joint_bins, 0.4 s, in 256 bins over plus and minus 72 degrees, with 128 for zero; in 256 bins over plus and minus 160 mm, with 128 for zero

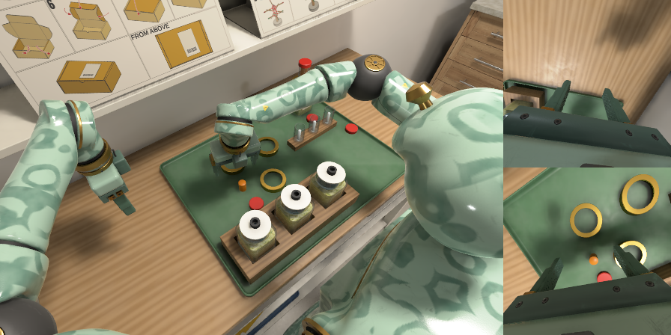R joints 114 0 -101 78 -119 99 -117, 536 47 93, 23 -6 -97, -27 -96 -1, 95. L joints 132 47 -114 84 -106 112 -94, 551 319 180, 0 1 -100, 100 -1 0, 60. Torso joints 263. Base. Camera 135 260 662, 51 -34 -79, -59 -80 -4

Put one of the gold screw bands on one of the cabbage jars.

119 127 124 106 130 120 112 219 128 128 128 128 128 128 128 139 128 128 128 128
